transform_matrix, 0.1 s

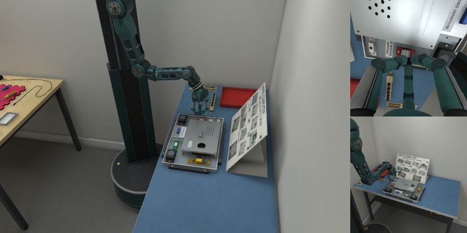R 318 323 95, 0 0 -100, -75 -66 0, 8, tips 0 -12 152, 11 7 152, -11 6 152. Base. Camera 1478 -144 1043, -76 21 -62, 30 95 -5
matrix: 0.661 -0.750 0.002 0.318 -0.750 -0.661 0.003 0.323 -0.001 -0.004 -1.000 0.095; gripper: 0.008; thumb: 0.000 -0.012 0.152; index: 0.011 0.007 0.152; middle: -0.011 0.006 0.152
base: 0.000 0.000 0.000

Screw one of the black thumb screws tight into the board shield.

matrix: 0.573 -0.820 0.002 0.354 -0.820 -0.573 0.003 0.284 -0.001 -0.003 -1.000 0.101; gripper: 0.000; thumb: 0.000 -0.004 0.148; index: 0.002 0.001 0.147; middle: -0.001 0.001 0.146
base: 0.000 0.000 0.001
